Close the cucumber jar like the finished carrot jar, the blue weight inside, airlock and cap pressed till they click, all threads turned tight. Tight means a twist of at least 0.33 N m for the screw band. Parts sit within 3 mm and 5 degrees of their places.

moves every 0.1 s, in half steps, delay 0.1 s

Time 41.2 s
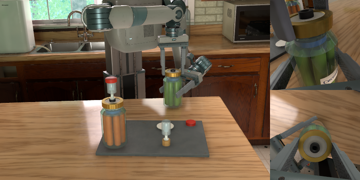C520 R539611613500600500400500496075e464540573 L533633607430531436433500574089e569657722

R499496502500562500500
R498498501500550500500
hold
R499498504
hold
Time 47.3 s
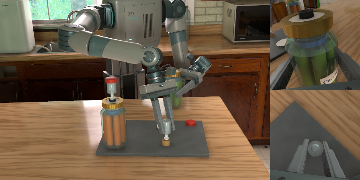C520 R524632513518593469414499450031e436558572 L533633607431530435431500573089e568658723

R499404531e485448502
R500412563500496500500e476454503
R502424590502494501500
R504438612502492501500
R504444620502494501500
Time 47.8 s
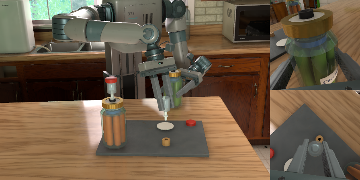C520 R524614525519593469415499448031e431547572 L533633607431530435431500573089e568658723

R503446622502494501500
R503444622502492501500
R503444622502492501500e494466505
R505446623502492501500e501462504
R505446623502492501500e507460504
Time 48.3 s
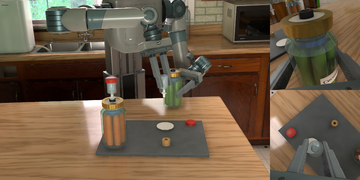C520 R525602551520593470418500443031e426541573 L533633607431530435431500573089e568658723

R505446623502492501500e511462503
R505446623502492501500e520460504
R505448623502494501500
R506454625502494501500
R509462628500494500500
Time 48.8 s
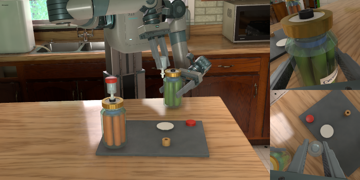C520 R526591577522593471421500439031e428531575 L533633607431530435431500573089e568658722

R515478630500494500500
R517492624502494501500e570466502
R511500587e553476503
R505500545e530490503
R500500515502500501500
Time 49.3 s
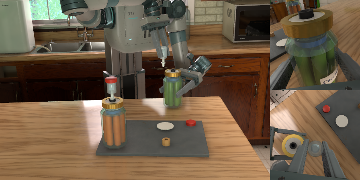C520 R528588601523593472423499436031e441523575 L533633607431530435431500573089e568658722

hold
hold
R524502524
R547506544
R561510554
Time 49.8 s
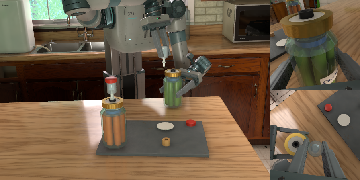C520 R530588603523593473423500436031e443523575 L533633607431531435431500573089e568658723

R555510548
R538512534 L499498502501500498500
R520514523
R507518512
R502522507e507510498
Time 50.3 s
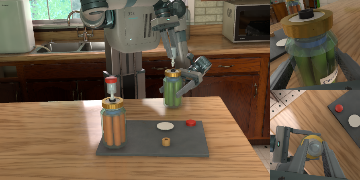C520 R540591611523593472423500436031e459523576 L533633607431530435431500573089e568658722

R499524504
R499526502
R499528502
R499530502
R499532502
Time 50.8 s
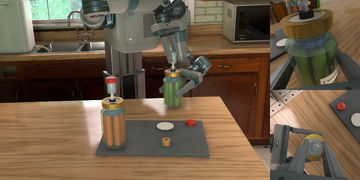C520 R540597611523593472423500436031e461526576 L533633607431530435431500573089e568658722

R498530501
R499528502
hold
hold
R499510502
R499496502
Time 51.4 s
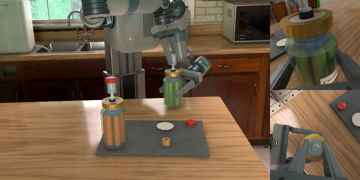C520 R540598612523593472423500436031e461528575 L533633607431531435431500573089e569657722

R499492502
hold
hold
hold
R499494504500500500521
R499490502
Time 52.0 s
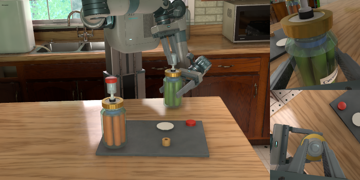C520 R540598611523593473423500436031e461528575 L533633607431531435431500573089e568658722

R497454503
R498416499e481442513
R501400484500498500500
R502418465500498500507
R506474437500496500500
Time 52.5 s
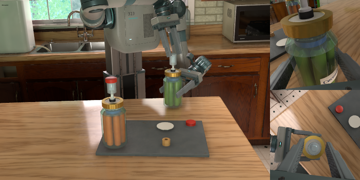C520 R540587611523593473423500436052e459520577 L533633607431531435431500573089e568658722

R511526414500496500500
R512564399501494502500
R513576395501494502503
R513578395
R513578395500496500500e477564487
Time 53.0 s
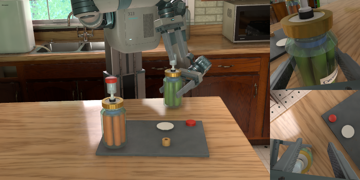C520 R543591592523594475426500433062e451528574 L533633607431531435431500573089e569658722

R512580399498494499500e480558490
R512584403498494499500
R509594413
R509604421500496500500
R508610431
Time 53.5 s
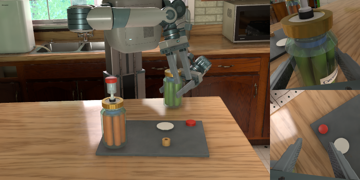C520 R546609570523594476428500430062e447541572 L533633607431531435431500573089e568658722

R508608440
R505576462498498499500
R503538484
hold
hold
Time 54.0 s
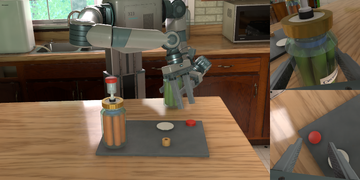C520 R547629558523594477430500429062e447554571 L533633607431531435431500573089e569658723

hold
R507522498e508508500
R513548491
R516564488
R515562486
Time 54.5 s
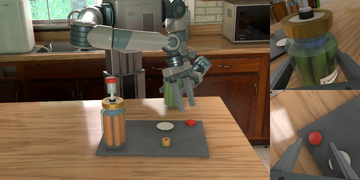C520 R548632557523594477430500429062e448555571 L533633607431531435431500573089e568658722

R512550489
R509538492
R506528495
R505520497
hold
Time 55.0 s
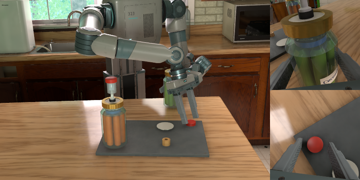C520 R551644554523594477430500429062e452562572 L533633607431531435431500573089e568658722

R502504501
hold
hold
hold
R499498502501500498467
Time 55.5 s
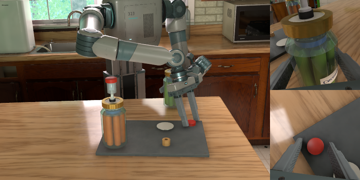C520 R551645554523594476430500429062e453563572 L533633607431531435431500573089e568658722

hold
hold
hold
R496474505
R496432507
R488394517e485438495
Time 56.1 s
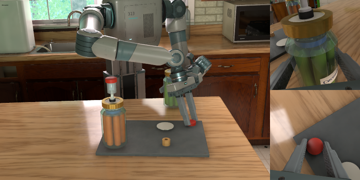C520 R551645554524594477430501429039e452563572 L533633607431531435431500573089e568658723

R479382535e478428496 Le501500496
R468384551
R463390560
R461390561
R462392564
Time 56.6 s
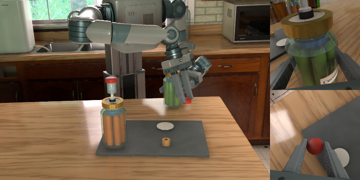C520 R547621561525594476430500429039e446549571 L533633607431531435431500573089e568658722

R460392565
R461392566e476432510
R460392565501500502500
R461392566
R462398572
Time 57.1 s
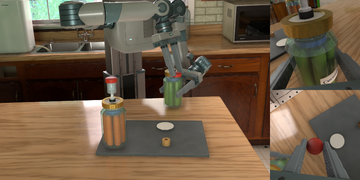C520 R538598575524594476430500429039e439534573 L533633607431531435431500573089e568658722

R461406580
R463430595e493444515
R467460611e507452512
R474486599
R485496562
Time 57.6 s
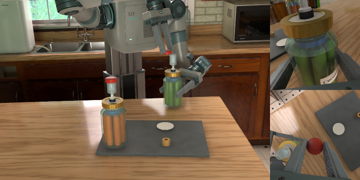C520 R530580593524594476430500429039e436521576 L533633607431531435431500573089e568658722

R494500527
hold
hold
hold
R520502525
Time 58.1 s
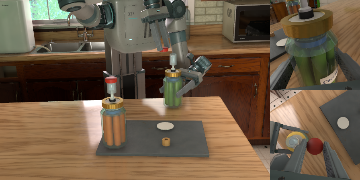C520 R528580601524594477430500429039e438519577 L533633607431531435431500573089e568658722

R541506544
R554508558
R552510555
R539510543
R525510528
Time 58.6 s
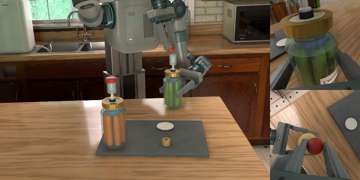C520 R537582610523594477430500429039e450517577 L533633607431530435431500573089e568658722

R512514516
R503518509
R501520504
R499522502
R499524502e501510496
